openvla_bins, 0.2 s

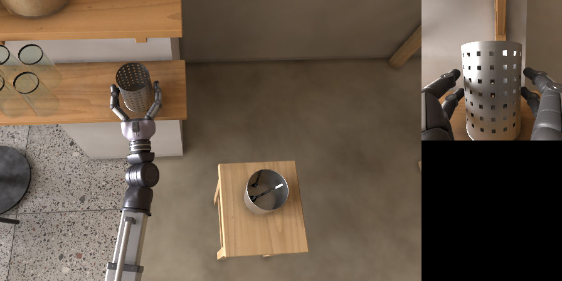R -213 -146 974, -10 -99 11, 99 -9 8, 101, tips 19 -58 146, 18 59 147, -18 56 147, -18 -55 147. Camera 1885, 4 -36 -93

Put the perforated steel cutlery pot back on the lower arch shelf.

130 146 121 128 128 128 255 128 120 128 128 134 128 128 136 128 128 120 128
